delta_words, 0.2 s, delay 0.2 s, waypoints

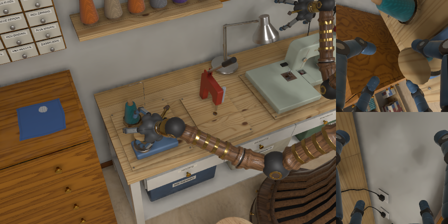R 705 1028 1663, -23 61 75, 49 -60 64, 195, tips 0 -110 179, 109 0 179, 0 109 179, -109 0 179. L -142 1173 931, -60 63 49, 79 37 49, 96, tips 0 63 179, 54 0 177, 0 -53 177, -63 -3 179. Camera 1358, 0 75 66, 100 0 0

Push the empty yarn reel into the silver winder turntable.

R away 1t500500500i500500500r500500500 L left 7 down 9 near 3 tipaway 1 tipright 1 close 14t500493499i500500500m500500500r510507498
